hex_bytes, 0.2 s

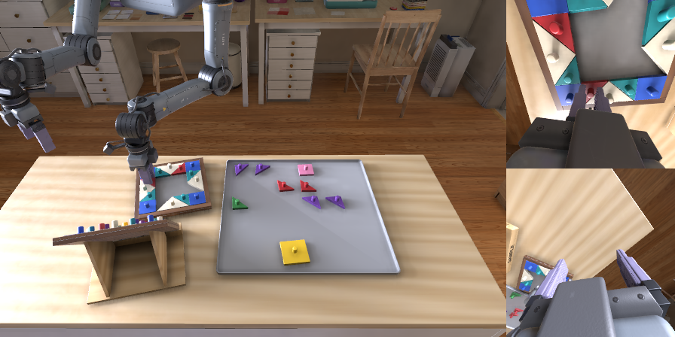R -622 579 734, 0 100 0, -81 0 59, 94. L -348 749 749, 0 100 0, -6 0 -100, 20. Camera 788, -1 69 72, 100 1 0

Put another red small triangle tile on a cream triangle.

8008008008008008000008068007C0800800800CAC
